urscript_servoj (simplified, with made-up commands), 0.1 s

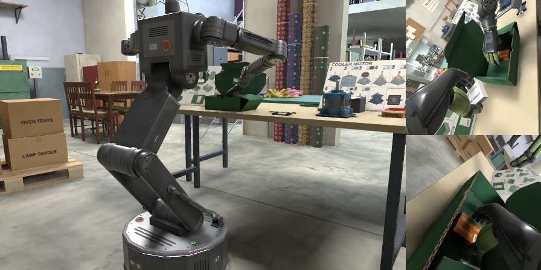R joints 75 31 -99 89 91 -34 -39, 489 -13 799, 19 4 -98, 4 100 4, 71, tips 14 1 124, 21 87 126, 4 86 125, -13 87 122, -27 88 109. L joints 87 70 -91 125 68 -47 13, 448 204 947, 19 5 -98, -67 74 -9, 43, tips 15 -17 124, 21 -74 126, 4 -75 126, -12 -71 122, -28 -71 109. Torso joints 397. Base. Camera -1024 -1040 968, 75 63 -18, 64 -77 -1
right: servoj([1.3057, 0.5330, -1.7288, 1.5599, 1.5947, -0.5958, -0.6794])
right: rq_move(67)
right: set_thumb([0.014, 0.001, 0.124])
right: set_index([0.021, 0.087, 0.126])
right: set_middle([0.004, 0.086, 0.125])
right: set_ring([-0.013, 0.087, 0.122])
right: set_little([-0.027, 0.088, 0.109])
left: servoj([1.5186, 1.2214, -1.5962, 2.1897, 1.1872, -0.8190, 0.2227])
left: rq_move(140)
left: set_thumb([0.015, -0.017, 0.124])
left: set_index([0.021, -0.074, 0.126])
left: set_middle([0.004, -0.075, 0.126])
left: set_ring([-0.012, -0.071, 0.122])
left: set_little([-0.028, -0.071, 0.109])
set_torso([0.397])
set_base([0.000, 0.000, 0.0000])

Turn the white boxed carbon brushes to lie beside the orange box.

right: servoj([1.3271, 0.5363, -1.7474, 1.5710, 1.6060, -0.5874, -0.6715])
right: rq_move(72)
right: set_thumb([0.015, 0.003, 0.124])
right: set_middle([0.004, 0.087, 0.125])
right: set_little([-0.027, 0.089, 0.109])
left: servoj([1.5172, 1.2218, -1.5968, 2.1899, 1.1850, -0.8176, 0.2235])
left: rq_move(179)
left: set_thumb([0.016, -0.035, 0.121])
left: set_index([0.020, -0.064, 0.123])
left: set_middle([0.004, -0.068, 0.124])
left: set_ring([-0.012, -0.070, 0.122])
left: set_little([-0.028, -0.070, 0.109])
set_base([0.000, 0.000, 0.0001])
